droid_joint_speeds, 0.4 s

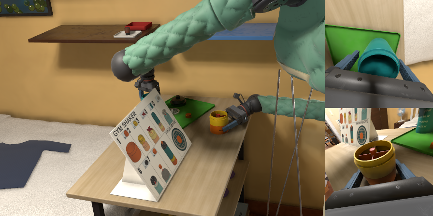R joints -4 6 -23 90 79 -62 92, 550 103 28, 8 96 -28, 100 -8 0, 85. L joints 54 39 -75 75 65 -74 -38, 845 312 93, 0 0 -100, 96 28 0, 108. Torso joints 945. Base. Camera -830 1043 889, 82 -39 -41, -46 -88 -9

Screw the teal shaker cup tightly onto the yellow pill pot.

[0.00, 0.00, 0.00, 0.00, 0.00, 0.00, 0.00, 0.32, 0.00, 0.00, 0.00, 0.00, -0.01, 0.00, 0.00, 0.38, 0.000, 0.000, 0.000, 0.000]
